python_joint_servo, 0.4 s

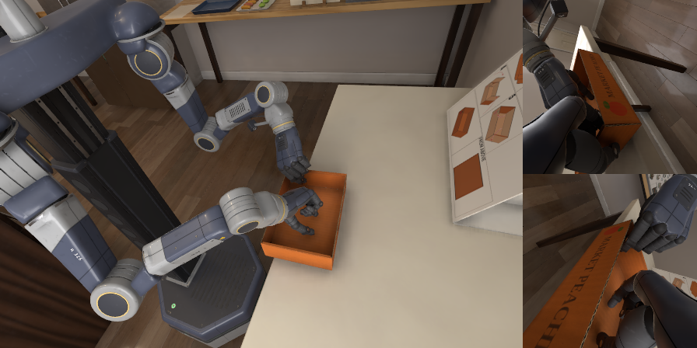R joints 19 35 -52 87 46 -63 -67, 534 19 14, 51 4 -86, -4 100 2, 22, tips 12 21 123, 14 74 125, 7 44 73, -10 41 65, -21 40 59. L joints 28 15 -25 106 41 -88 -90, 483 144 30, 53 6 -85, -6 100 3, 0, tips 16 -42 122, 17 -57 122, 7 -46 61, -10 -43 56, -22 -41 51. Torso joints 584. Base. Camera 661 -337 600, -38 59 -72, 91 36 -19
right.servo_j([0.333, 0.604, -0.912, 1.512, 0.803, -1.102, -1.178])
right.gripper.move(0.022)
right.move_thumb(0.012, 0.021, 0.123)
right.move_index(0.014, 0.074, 0.125)
right.move_middle(0.007, 0.044, 0.073)
right.move_ring(-0.010, 0.041, 0.065)
right.move_little(-0.021, 0.040, 0.059)
left.servo_j([0.487, 0.268, -0.428, 1.851, 0.720, -1.528, -1.569])
left.gripper.move(0.000)
left.move_thumb(0.016, -0.042, 0.122)
left.move_index(0.017, -0.057, 0.122)
left.move_middle(0.007, -0.046, 0.061)
left.move_ring(-0.010, -0.043, 0.056)
left.move_little(-0.022, -0.041, 0.051)
torso.move(0.584)
base.move(0.000, 0.000, 0.000)

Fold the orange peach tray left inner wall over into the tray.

right.servo_j([0.327, 0.605, -0.918, 1.487, 0.798, -1.105, -1.179])
right.gripper.move(0.026)
right.move_thumb(0.015, 0.020, 0.125)
right.move_index(0.015, 0.076, 0.125)
right.move_ring(-0.010, 0.040, 0.065)
left.servo_j([0.485, 0.276, -0.427, 1.852, 0.726, -1.535, -1.565])
left.move_thumb(0.016, -0.040, 0.122)
left.move_index(0.017, -0.058, 0.123)
left.move_middle(0.007, -0.047, 0.061)
left.move_little(-0.022, -0.041, 0.052)
